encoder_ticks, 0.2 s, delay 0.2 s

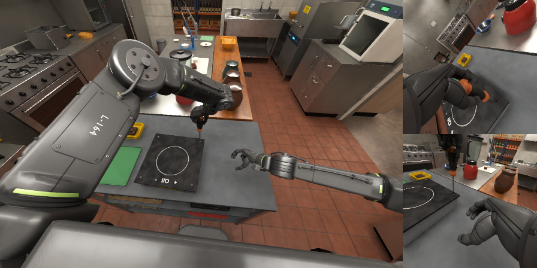R joints 62 63 -100 123 24 -27 91, 417 -118 172, -10 51 -85, 98 21 1, 44, tips 13 11 105, 20 68 105, 6 68 105, -8 34 55, -18 33 50. L joints 107 -5 -137 71 99 -80 139, 572 58 255, 0 0 -100, -32 -95 0, 26, tips 14 -19 104, 20 -57 106, 5 -58 106, -9 -36 47, -18 -35 43. Torso joints 919. Base. Head 6 52. Camera 130 6 722, 62 6 -78, 10 -99 0
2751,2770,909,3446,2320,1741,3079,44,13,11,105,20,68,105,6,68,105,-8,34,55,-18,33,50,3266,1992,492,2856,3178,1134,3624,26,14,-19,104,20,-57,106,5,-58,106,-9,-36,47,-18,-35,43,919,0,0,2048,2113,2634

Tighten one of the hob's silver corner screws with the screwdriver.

2751,2768,908,3444,2321,1741,3078,44,13,11,105,20,68,105,6,68,105,-8,34,54,-18,33,50,3295,2095,517,3046,2946,1276,3482,11,15,-39,98,19,-48,103,5,-48,102,-9,-36,46,-18,-35,43,919,0,0,2048,2113,2634
